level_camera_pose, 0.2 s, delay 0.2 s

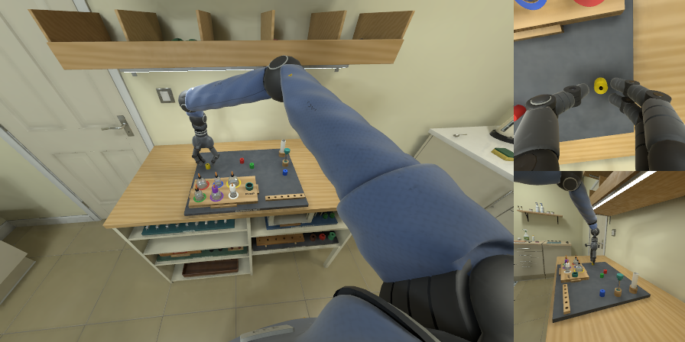R -284 610 770, -2 100 0, -99 -2 13, 35, tips 0 -29 176, 15 28 178, -15 28 178. Base. Head -20 41. Camera 676, 0 66 75, 100 0 0
R429653442498600500401498513035t500500500i500500500m500500500 B500500500 E500500

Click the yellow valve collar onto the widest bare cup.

R429658443498600500401498513018t500508500i500491500m500490500
